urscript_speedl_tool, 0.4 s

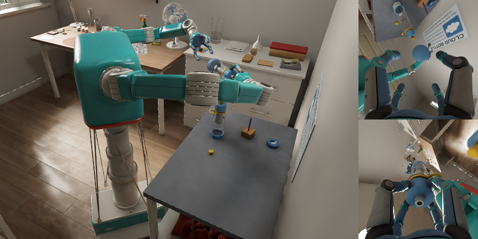R 227 476 994, -32 12 94, -95 -2 -32, 44, tips 0 -27 121, 30 0 122, 0 30 122, -27 0 122. L 127 472 1276, 29 27 -92, 88 30 37, 93, tips 0 53 123, 54 0 123, 0 -53 123, -53 0 123. Base. Camera 810, 1 58 81, 100 -1 0

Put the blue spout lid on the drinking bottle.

speedl(in_tool([-0.044, -0.042, -0.197, 0.01, 0.92, 0.00]), a=5) # right
rq_move(197) # right
set_thumb([0.000, 0.000, 0.000]) # right
set_index([0.000, 0.000, 0.000]) # right
set_middle([0.005, 0.000, -0.001]) # right
set_ring([0.000, 0.000, 0.000]) # right
speedl(in_tool([0.031, 0.010, -0.137, -0.30, 0.86, -0.01]), a=5) # left
rq_move(65) # left
set_thumb([0.000, 0.000, 0.000]) # left
set_index([0.000, 0.000, 0.000]) # left
set_middle([0.000, 0.000, 0.000]) # left
set_ring([0.000, 0.000, 0.000]) # left
set_base([0.000, 0.000, 0.000])
